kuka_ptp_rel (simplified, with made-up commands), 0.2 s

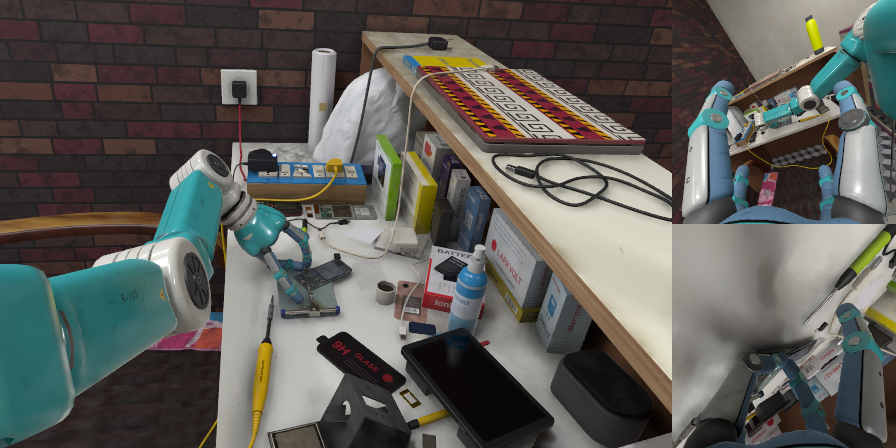R joints 54 21 2 39 -27 -91 96, 590 -524 20, -3 -71 -70, -17 -69 70, 0, tips 0 -4 121, 75 0 122, 0 7 122, -80 0 120. L joints 37 45 -15 136 -82 46 -86, 338 62 346, 8 -99 -7, -95 -10 31, 126, tips 0 73 123, 73 0 123, 0 -73 123, -73 0 123. Torso joints 382. Camera -131 -443 528, 85 -16 -51, -14 -99 7

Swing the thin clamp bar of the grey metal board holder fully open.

R: PTP_REL {A1 -1.50, A2 -0.28, A3 -0.05, A4 1.90, A5 -0.43, A6 0.64, A7 1.61}
L: PTP_REL {A1 0.14, A2 -0.03, A3 -0.10, A4 -0.03, A5 -0.12, A6 -0.01, A7 0.13}
